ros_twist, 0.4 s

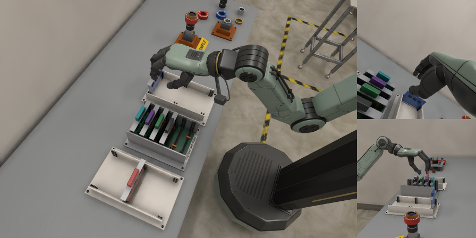R 659 215 199, 45 4 -89, 89 8 45, 35, tips 19 29 149, 28 83 150, 6 83 150, -16 83 145. Camera 470 584 698, 15 -47 -87, -89 -46 9

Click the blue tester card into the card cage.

twist: {linear: {x: 0.140, y: -0.157, z: -0.073}, angular: {x: -0.01, y: 0.08, z: -0.01}}
gripper: {position: 0.035}
thumb: {thumb_x: 0.000, thumb_y: 0.000, thumb_z: 0.000}
index: {index_x: 0.000, index_y: 0.000, index_z: 0.000}
middle: {middle_x: 0.000, middle_y: 0.000, middle_z: 0.000}
ring: {ring_x: 0.000, ring_y: 0.000, ring_z: 0.000}
